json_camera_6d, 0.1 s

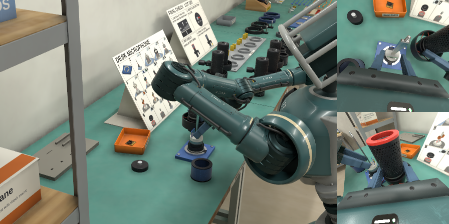R 100 8 1625, -78 45 -42, -60 -37 71, 53. L 105 63 1517, -56 60 57, 43 -38 82, 44. Base. Camera 795, 3 -90 -43
{"right": {"position": [0.100, 0.008, 1.625], "rotation": [-0.168, -0.812, -0.559, -0.598, -0.367, 0.713], "gripper": 0.053}, "left": {"position": [0.105, 0.063, 1.517], "rotation": [-0.709, -0.704, 0.047, 0.429, -0.377, 0.821], "gripper": 0.044}, "base": [0.000, 0.000, 0.000]}

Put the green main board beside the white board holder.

{"right": {"position": [0.100, 0.007, 1.625], "rotation": [-0.167, -0.812, -0.559, -0.598, -0.367, 0.713], "gripper": 0.044}, "left": {"position": [0.116, 0.055, 1.504], "rotation": [-0.712, -0.700, 0.061, 0.433, -0.368, 0.823], "gripper": 0.066}, "base": [0.000, 0.000, 0.000]}
